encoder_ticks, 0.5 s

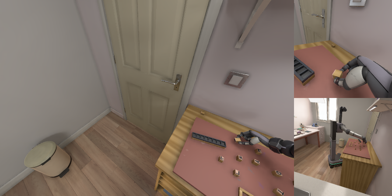R joints 105 99 60 72 -38 -51 -25, 417 -507 904, 14 57 -81, 97 -24 0, 8, tips 13 24 104, 13 53 105, 5 37 56, -8 35 50. Torso joints 759. Base. Head 0 40. Camera 135 -3 1442, 77 0 -64, 0 -100 0
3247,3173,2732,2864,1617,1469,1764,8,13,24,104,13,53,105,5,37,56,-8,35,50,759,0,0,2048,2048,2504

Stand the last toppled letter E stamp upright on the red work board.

3250,3174,2689,2838,1695,1466,1718,0,14,31,103,14,48,104,5,37,57,-8,35,50,759,0,0,2048,2049,2504
